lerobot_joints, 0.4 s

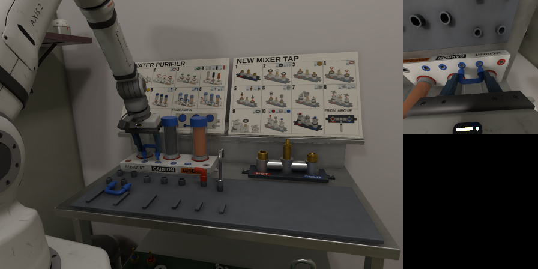R joints -13 36 105 -8 19 15, 650 122 82, 34 3 -94, -8 100 0, 60. Torso joints 508. Camera -92 -338 343, 91 33 -25, 33 -94 -4
{"j1.pos": -12.6, "j2.pos": 36.3, "j3.pos": 105.2, "j4.pos": -8.2, "j5.pos": 18.9, "j6.pos": 15.3, "grip.pos": 54, "t1.pos": 508.3}

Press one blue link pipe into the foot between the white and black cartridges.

{"j1.pos": -13.0, "j2.pos": 36.5, "j3.pos": 105.6, "j4.pos": -11.1, "j5.pos": 18.1, "j6.pos": 18.7, "grip.pos": 47, "t1.pos": 508.3}
